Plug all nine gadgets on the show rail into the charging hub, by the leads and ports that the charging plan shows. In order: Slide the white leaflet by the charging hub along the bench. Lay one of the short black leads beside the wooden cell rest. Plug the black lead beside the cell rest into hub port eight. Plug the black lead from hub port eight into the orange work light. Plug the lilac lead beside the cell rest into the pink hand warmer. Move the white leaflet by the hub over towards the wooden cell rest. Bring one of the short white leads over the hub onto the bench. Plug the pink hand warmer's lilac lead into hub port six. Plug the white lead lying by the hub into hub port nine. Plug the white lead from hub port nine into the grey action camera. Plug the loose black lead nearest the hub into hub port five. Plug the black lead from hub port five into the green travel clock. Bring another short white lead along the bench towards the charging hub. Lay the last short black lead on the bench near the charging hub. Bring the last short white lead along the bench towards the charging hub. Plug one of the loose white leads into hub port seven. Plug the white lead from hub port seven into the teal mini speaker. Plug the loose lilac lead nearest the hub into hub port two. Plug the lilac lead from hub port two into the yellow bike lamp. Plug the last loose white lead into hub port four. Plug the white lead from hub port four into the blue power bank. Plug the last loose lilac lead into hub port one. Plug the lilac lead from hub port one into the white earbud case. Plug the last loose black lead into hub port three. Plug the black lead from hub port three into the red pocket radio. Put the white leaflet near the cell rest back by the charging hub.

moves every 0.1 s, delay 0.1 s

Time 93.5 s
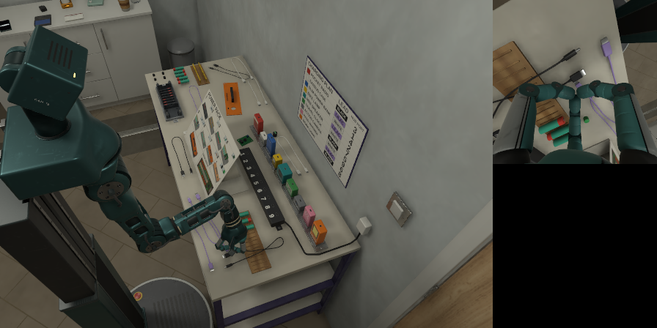C549 R486807410485599493419492558003t500491637i510506637m493504637e423750392

R500500500t500498499i500500499m498501499
R503500501t500492499i506503499m493504498
R506501503t500492499
R505501503
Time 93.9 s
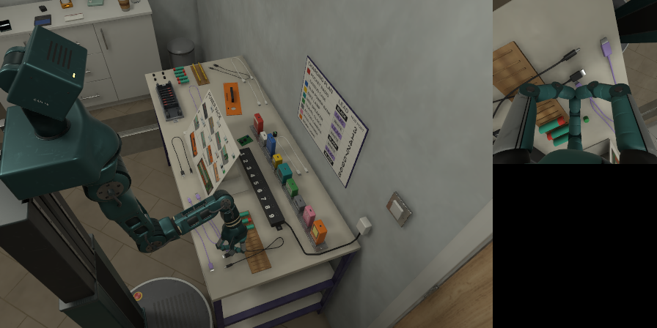C549 R486807410485599493419492558004t500490637i509505637m491505637e423750392

R502501501
hold
hold
hold
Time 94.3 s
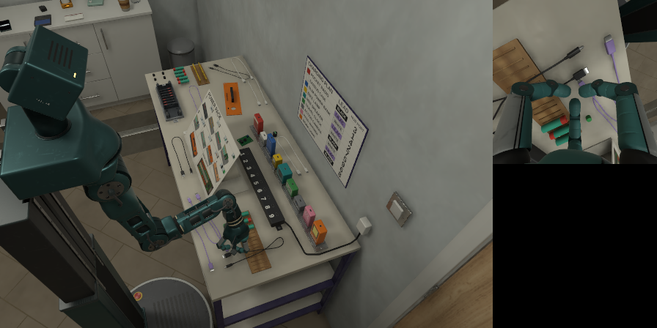C549 R488808411484598493419492558015t500484637i514508637m486508636e425750393

R498513497
R496526494
R496528495
R498521498
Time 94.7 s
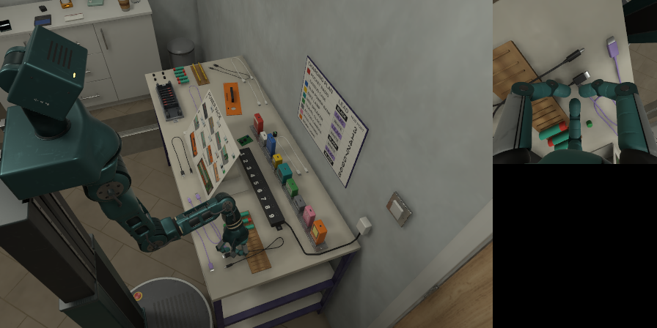C549 R487813410484598493419491558015t500484637i514508637m486508636e424750392

R500514500
R500510500
R500510500
R500513500
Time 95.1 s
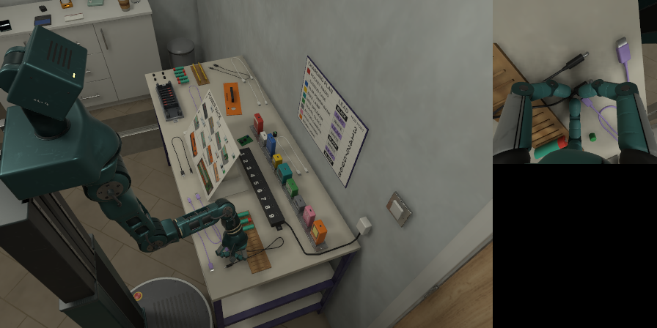C549 R486819409484598492419492558015t500484637i513508635m486508636e424750392

R500512501i502501504
Ri502501506
Rt500499501i502501507
Ri504503506
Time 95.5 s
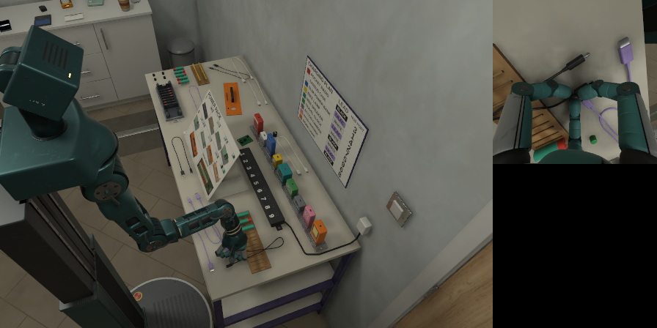C549 R486820409485599492419492558014t500485636i513508632m487508635e425750392

R500511500t500502499i500500503m503498499
Rt500508495i493496498m510494493
R500511500t500513492i486492493m516491487
Rt500513492i484491492m517490486
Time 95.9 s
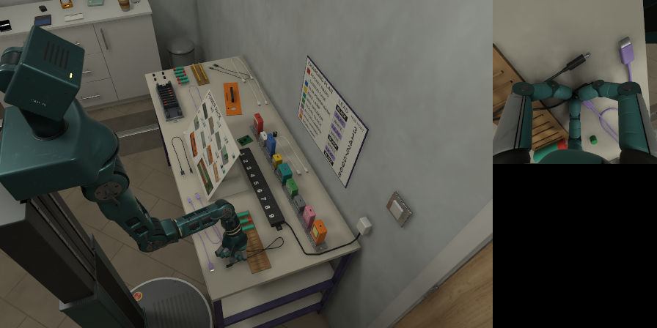C549 R486820409485599492419492558010t500488634i513507630m490506633e425750392

Rt500511493m516491487
R500508499500500501500i489494496
R500507499t500512493
R500500499m517490486
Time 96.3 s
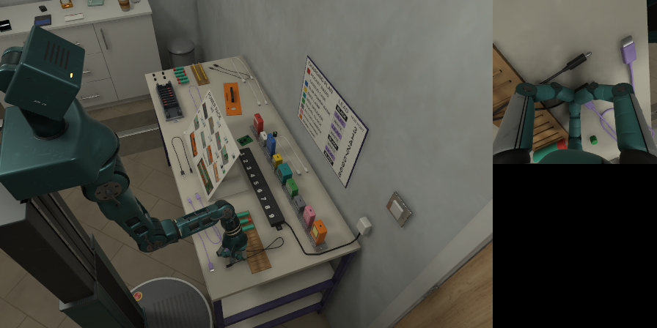C549 R486821409485599494419492558001t500491632i507504627m492505632e424750392

R500493499
R500486499t500513491i488493493m518490484
R499481500t500513491i488493492m517490485
R498477500t500510494i491495496m514492489
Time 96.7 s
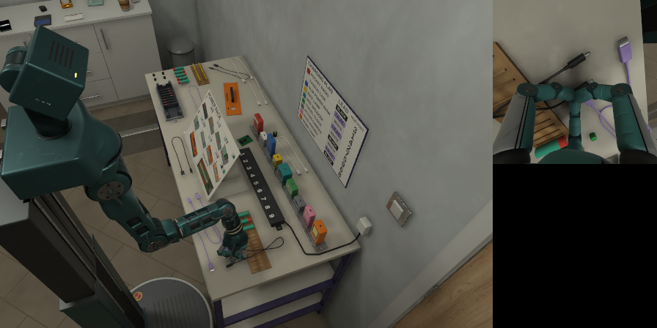C549 R487818409484598493419491558000t500491634i506504630m492505635e424750392

R499476500t500511493i491495495
R500481500m515491487
R501488500t500512492i490494493
R501494500
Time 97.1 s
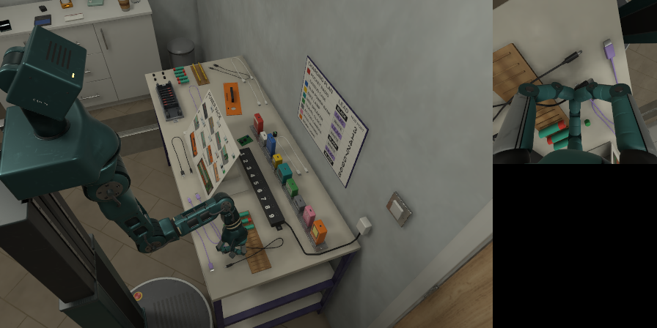C549 R486809409485599493419491558000t500491636i506504632m492505636e423750392

hold
R500499500
hold
hold
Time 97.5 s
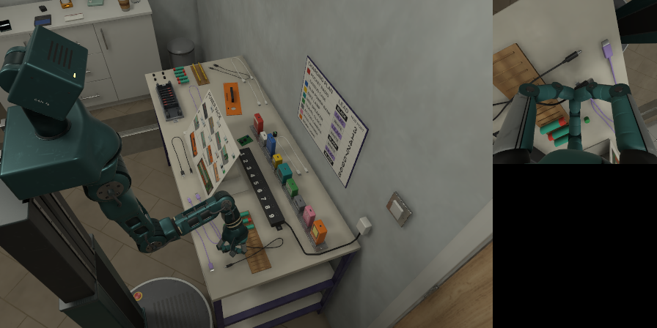C549 R486807409484598493419491558000t500491636i506504633m492505637e423750392

hold
Rt500513491i499499504m516491486
Ri504502507
Ri505503506
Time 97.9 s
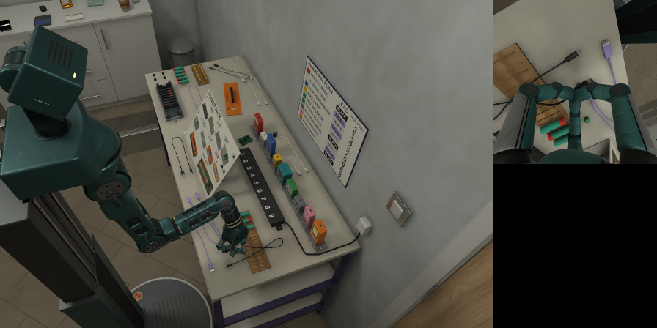C549 R486807409484598493419491558000t500492637i506504634m492505637e423750392

Ri507504507
Ri509505507
Ri509505507m516491484
Ri509505507
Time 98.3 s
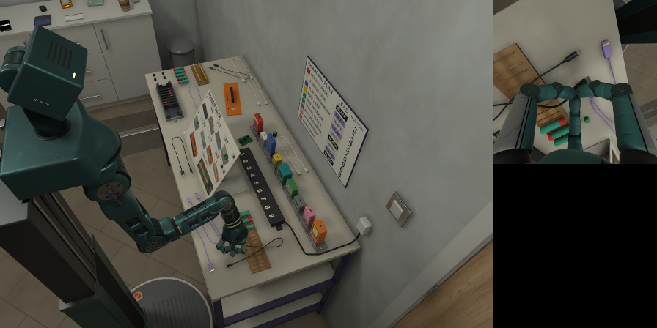C549 R486807409484598493419491558004t500492637i512507640m492505638e423750392

hold
Ri498499503
Ri493496502
hold
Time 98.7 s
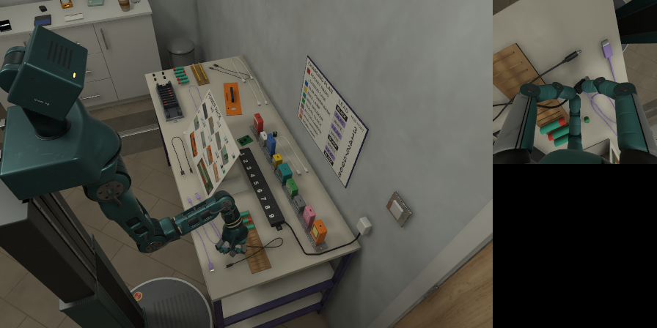C549 R486807409484598493419491558009t500492637i518510646m492505637e423750392

Ri493496501
Ri495497502
Ri492496501
hold
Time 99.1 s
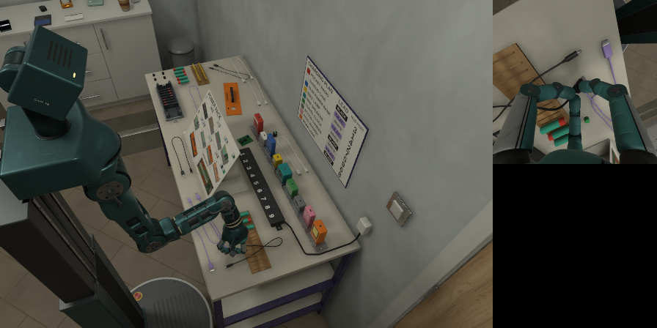C549 R486807409484598493419491558005t500492637i514508650m492504637e423750392

Ri492496500
Ri492496500
hold
Ri493496500
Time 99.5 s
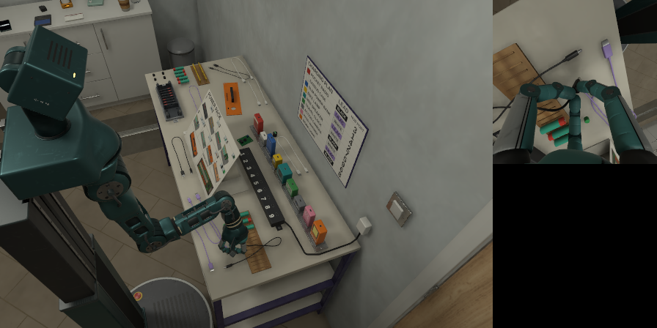C549 R486807409484598493419491558003t500492637i510506653m492504637e423750392

hold
hold
hold
hold
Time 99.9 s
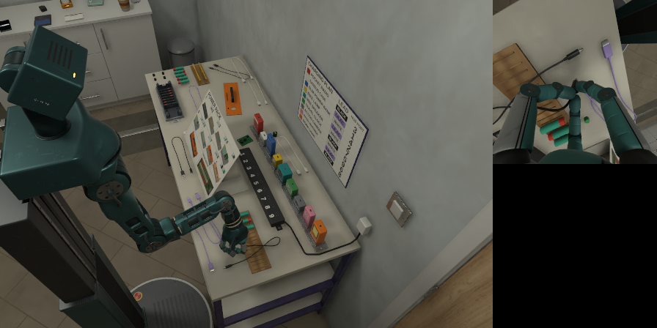C549 R486807409484598493419491558001t500492637i509505654m492504637e423750392

hold
hold
hold
hold
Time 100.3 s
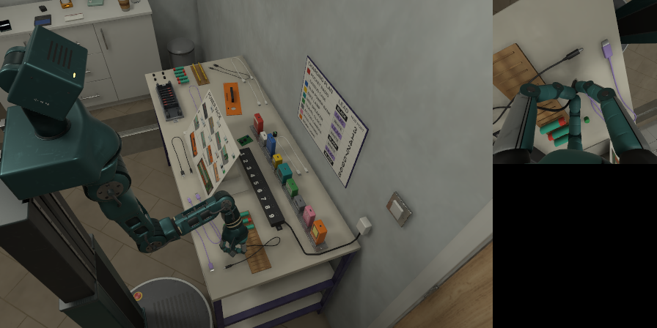C549 R486807409484598493419491558001t500492637i509505654m492504637e423750392

hold
hold
hold
R507492504499501499500
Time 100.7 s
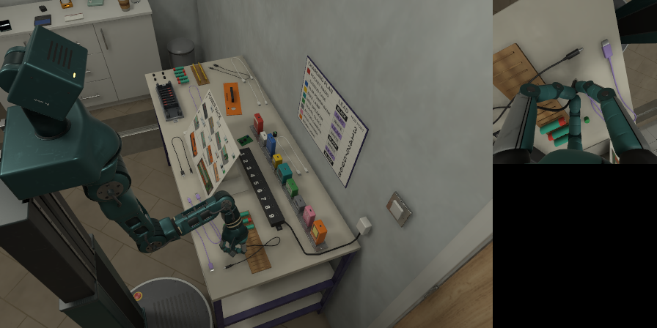C549 R486807409484598493419491558001t500492637i509505654m492504637e423750392

R515483509499502497500
R525475517499503495500
R533471523499504493500
R537473529499504492500
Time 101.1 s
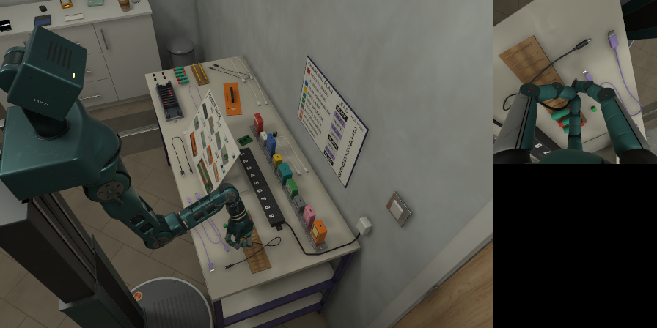C549 R494800414489599492421496561001t500492637i509505654m492505638e428749395

R538478533500504492500
R537484537501503492500
R536488539502502492500
R534494541503501492500
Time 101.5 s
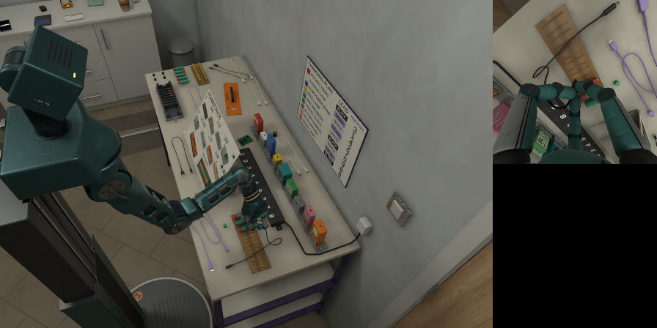C549 R510791428500600492424505565002t500492638i509505654m492505638e441744405

R532498543503501492500
R529503545504500492500
R526507546506499492500
R519512540506499493500
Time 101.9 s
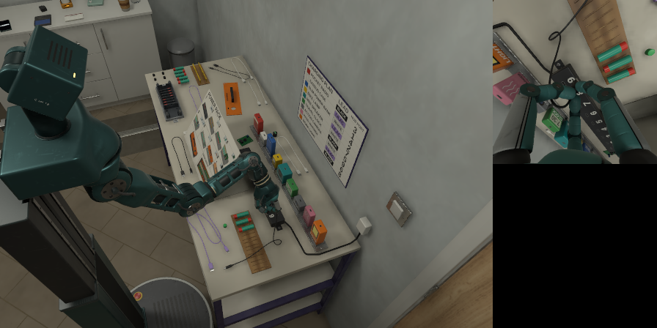C549 R523791446511599497425510566002t500492638i509505655m492505638e452736416

R512515531505499495500
R506514521504499496500
R503511513504499497500
R501507507
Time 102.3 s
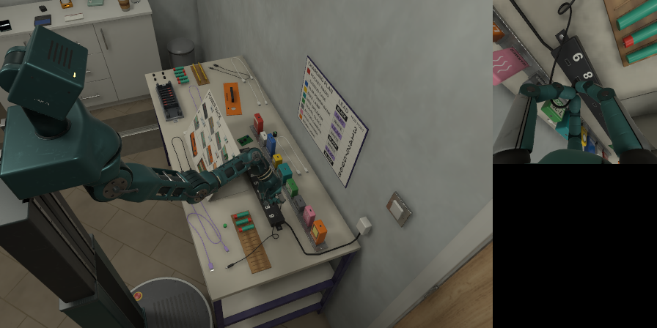C549 R528797458518598503425511565001t500492638i509505655m492505638e457729424

R500504503
R500502502501499500500
R500501501
hold
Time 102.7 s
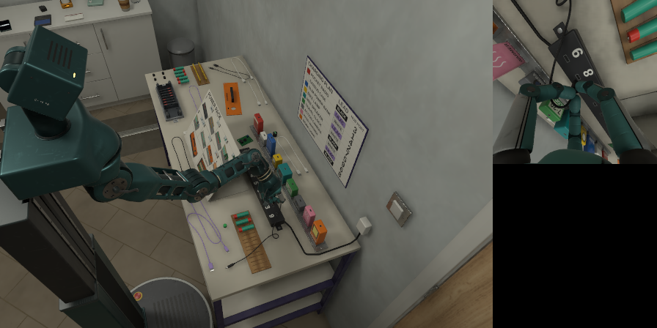C549 R529798460518598506424510565001t500492638i509505655m492505638e457728425

hold
R500502500500500499500
R500505501
R500506502501500498500
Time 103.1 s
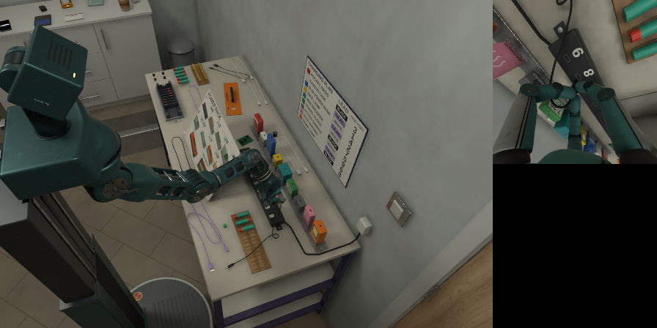C549 R529799460519598506424511565001t500492638i509505655m492505638e457729425

R500505502
R500506501
R500505500
R500504500
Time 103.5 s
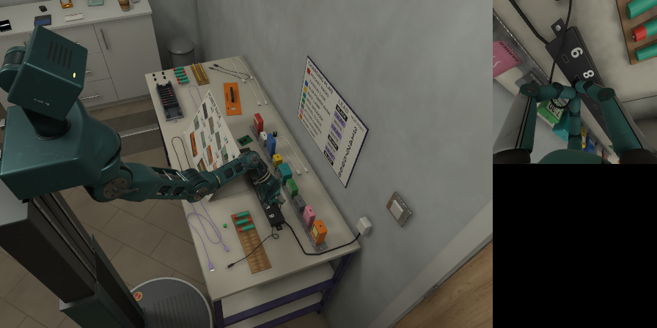C549 R529801461520598507425511565001t500492638i509505655m492505638e457728425

R500505500
R500508500i503502499
R499511500i508504500
R499514499
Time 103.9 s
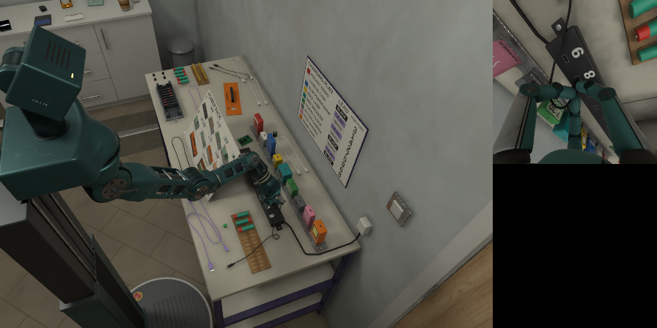C549 R529802461521597507425512565003t500492637i510506654m492505637e458727426

R498516499i507504499
R497518499i499499498
R495519498i496497498
hold
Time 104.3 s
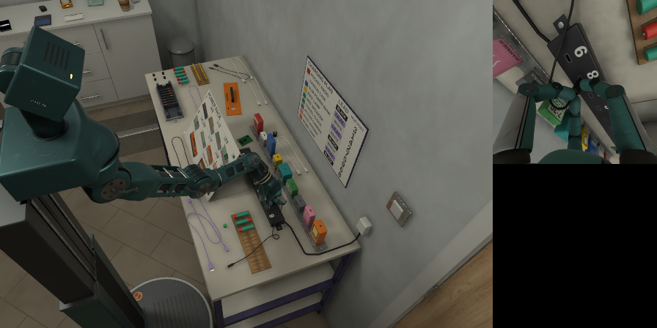C549 R531803461523597508425512565007t500491635i515509653m492505635e459725428

R492518497
Ri496498500
Ri494496499
Ri492495499
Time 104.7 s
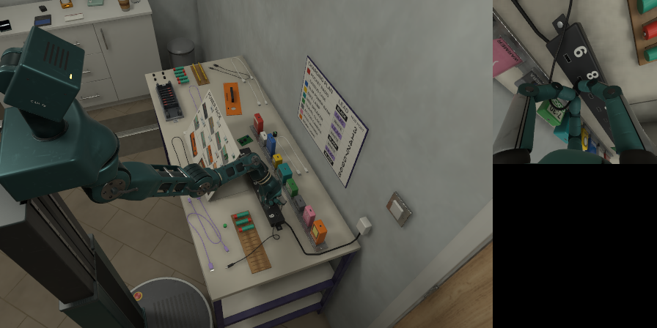C549 R530804461522597508425512565005t500491634i513507653m492505634e460725428

R494515497i490494498
Ri489494496
R496511498i489493495
R497503498
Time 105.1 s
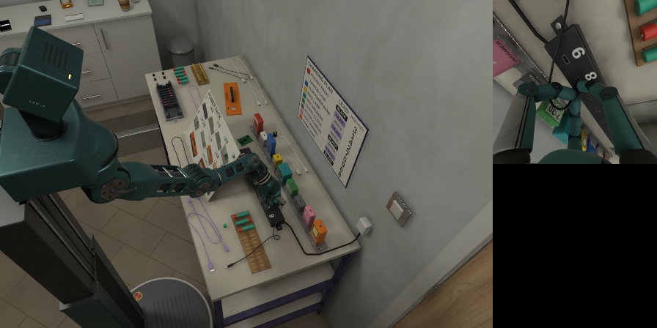C549 R530804461522597508425512565004t500491635i511506654m492505634e460725428

R497496499
R498493499i500500498
R498490500i503502498
R498489500i505503499
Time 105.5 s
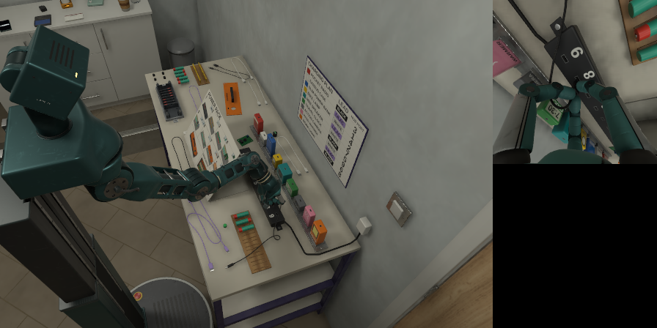C549 R529802461520598507425511565003t500492636i511506654m492504636e457728426

R499491500i503502498
R500495500i499500499
R501497501i497498500
hold
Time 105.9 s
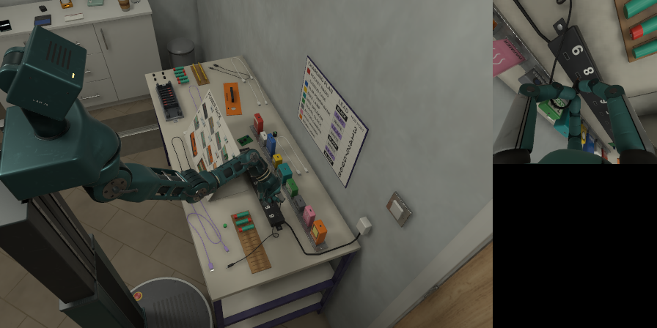C549 R529798461521598507425511565005t500492637i514508652m492504636e456729425

hold
hold
hold
hold
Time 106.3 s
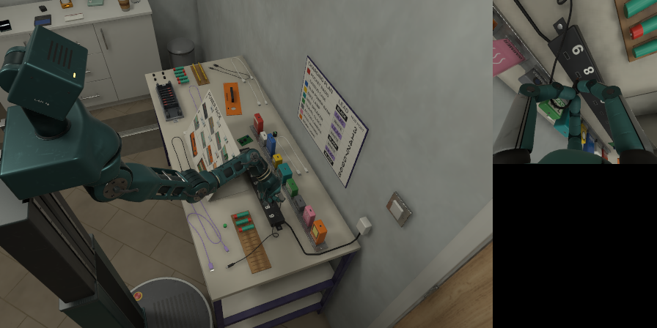C549 R529798461520598507425511565004t500492637i512507653m492504636e456729425

hold
R501503500499500499500
R502505500499500498500
R502506500499500497500
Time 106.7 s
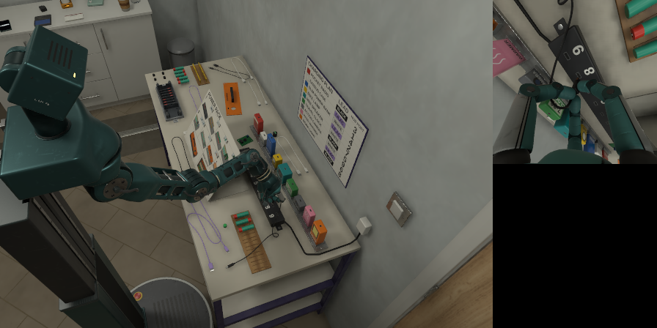C549 R529799461521598506425512565004t500492637i512507653m492504636e456729425

R502506499499500497500
R501506499
R501505500
R500504500
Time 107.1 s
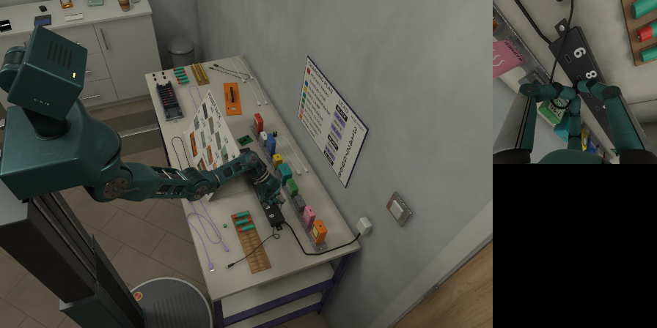C549 R530802461524597505425515565004t500492637i512507653m492504636e456728426

R500505500
R500507500
R500508500i498499500
R499510499i497498500
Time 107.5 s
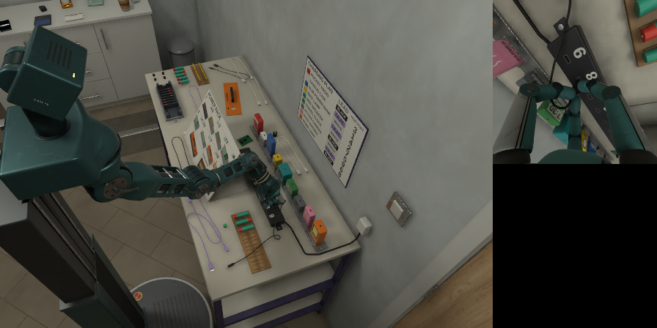C549 R530803461525597505425516564004t500492636i512507653m492504636e457727427

R499512499i495497499
R499514499499500501500i494496498
R499515498i493496497
Ri492495496
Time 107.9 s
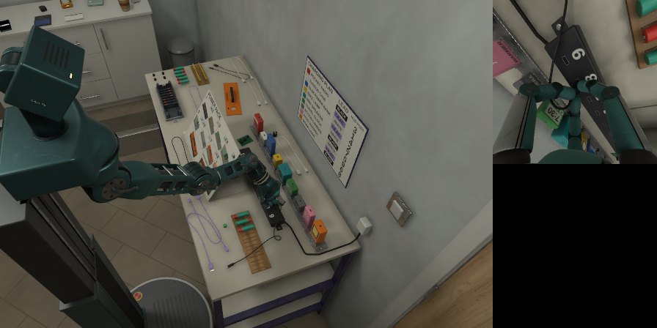C549 R530805461525597505425516564004t500492636i512507653m492504636e459724429

hold
R499511499
hold
hold
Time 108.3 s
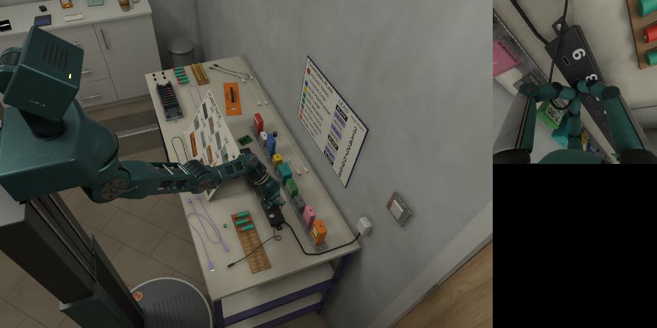C549 R530805461525597505425516564004t500492636i512507653m492504635e460722430

R499507499
R499503499
R500500499
R500498499
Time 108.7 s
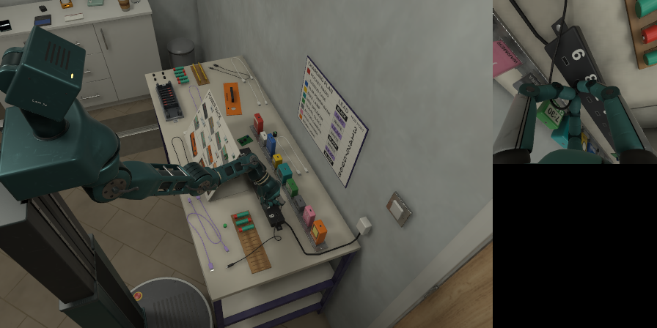C549 R530805461524597504425516564004t500492636i511507653m492504636e459724429

R500497500i498499499
R500497500i498499498
Ri497498497
Ri496497497
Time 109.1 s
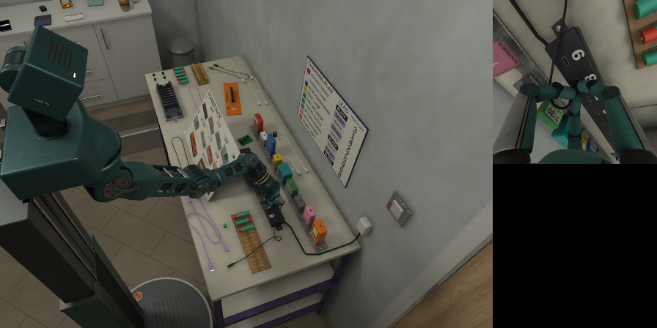C549 R529804461524597504425515564003t500492637i512507653m493504636e458726428

Ri495497497
Ri494497498
Rt500499499i494497487m499500500
Rt500493499i502501479m494503500
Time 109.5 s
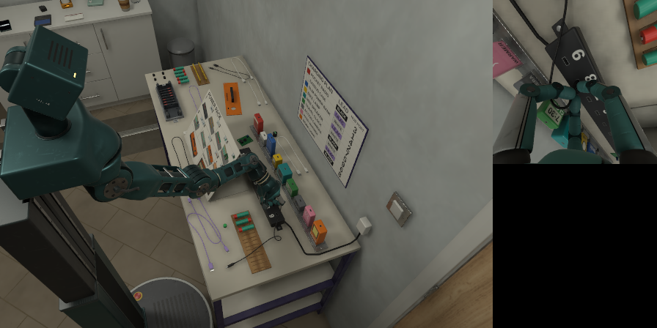C549 R530804461524597504425516564003t500492637i511506652m493504637e458726428

R500500501t500489500i507504479m491505500
Rt500489499m491505499
R499502499t500495500i506503501m495503500
R499500499t500501500i501501506m499500500
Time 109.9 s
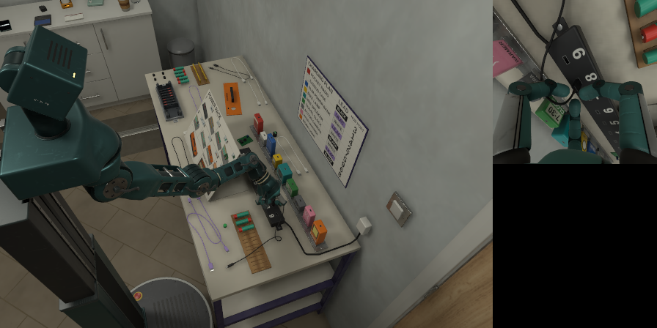C549 R530804461524597505425516564020t500481636i515509630m484509636e458726428

R499498499
R498493499
R497488499
R495481499
